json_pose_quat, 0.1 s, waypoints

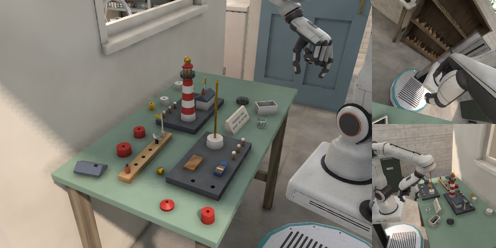R 302 -177 235, -5 11 -99, -100 -7 4, 40, tips 21 24 176, 21 109 178, 9 62 105, -14 57 94, -30 55 85. Base. Camera -68 939 666, 57 -64 -51, -76 -65 -2
{"arm": {"position": [0.302, -0.177, 0.235], "rotation": [0.024, -0.730, 0.681, 0.056], "gripper": 0.040, "thumb": [0.021, 0.024, 0.176], "index": [0.021, 0.109, 0.178], "middle": [0.009, 0.062, 0.105], "ring": [-0.014, 0.057, 0.094], "little": [-0.030, 0.055, 0.085]}, "base": [0.000, 0.000, 0.000]}

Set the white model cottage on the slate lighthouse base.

{"arm": {"position": [0.339, -0.216, 0.218], "rotation": [0.042, -0.649, 0.757, 0.057], "middle": [0.009, 0.062, 0.104], "ring": [-0.014, 0.058, 0.092]}, "base": [0.000, 0.001, 0.000]}
